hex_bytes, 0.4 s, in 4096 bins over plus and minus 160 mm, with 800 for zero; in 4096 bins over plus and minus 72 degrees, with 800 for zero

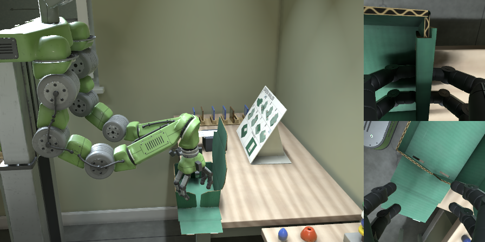R 34 710 1236, 10 99 11, 82 -15 55, 79, tips 18 -48 146, 18 46 146, -18 46 146, -18 -46 146. L 31 806 1521, 6 99 11, -6 -10 99, 6, tips 18 5 123, 18 -17 129, -18 -18 124, -18 5 125. Base. Camera 1599, -1 34 94, 100 2 0

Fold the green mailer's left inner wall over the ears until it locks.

63F4F38CD6728B661E7E08008148008007A77DC8007A97DC80084E7F88147F58487D48007FFFFF80080181280083A7BA8007CF863800823871800800800
